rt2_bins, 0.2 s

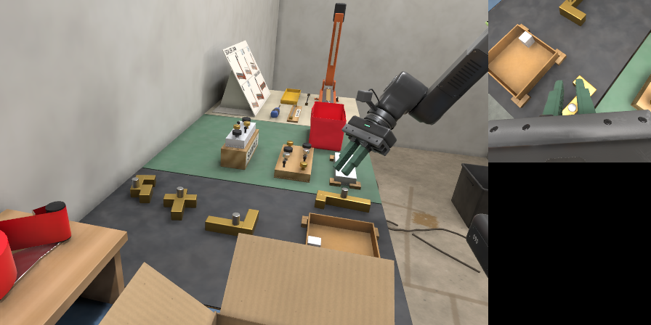R 502 -58 109, 50 45 -74, 67 -74 0, 17. Base. Camera 584 705 450, 18 -89 -42, -97 -22 5

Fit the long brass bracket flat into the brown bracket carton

0 107 109 124 128 129 126 162 128 128 128
